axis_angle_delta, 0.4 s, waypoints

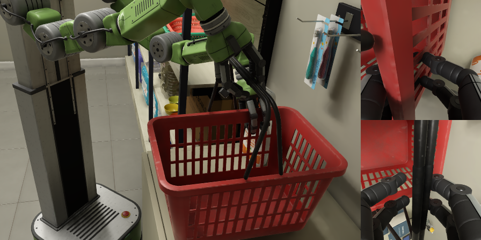R 785 -144 1287, 47 32 -82, 54 63 56, 12, tips 18 -26 147, 18 2 146, -18 3 146, -18 -25 147. L 771 21 1078, 48 -26 -84, -57 63 -52, 0, tips 18 7 146, 18 -6 146, -18 -7 146, -18 6 145. Camera 1014 -824 1604, -44 73 -52, 84 54 5

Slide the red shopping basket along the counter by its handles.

right position: 0.1 0.1 0.0; gripper: 0.6; thumb: 0.0 0.9 0.0; index: 0.0 0.2 0.1; middle: 0.0 0.2 0.1; ring: 0.0 0.8 0.0
left position: -0.1 0.0 0.3; rotation: -1.00 -0.08 0.00 2.1; thumb: 0.0 -3.2 -2.1; index: 0.0 4.3 -4.0; middle: 0.0 4.5 -4.0; ring: 0.0 -4.0 -2.9
